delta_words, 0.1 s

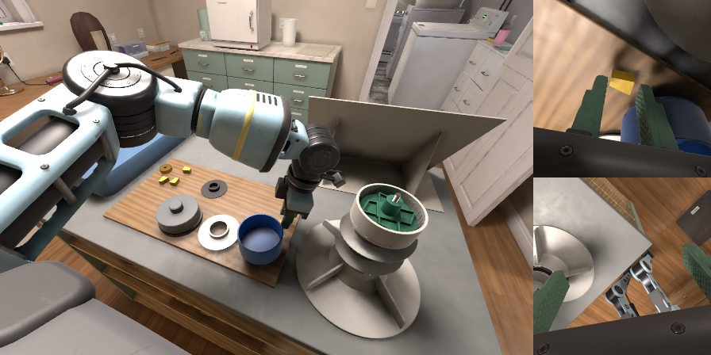R 426 167 76, 0 100 0, 54 0 -84, 110. L 45 423 323, -21 98 1, -5 0 -100, 29. Base. Head 23 42. Camera 475, 0 67 74, 100 0 0

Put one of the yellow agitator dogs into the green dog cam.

R right 0 L left 4 down 17 B500500500
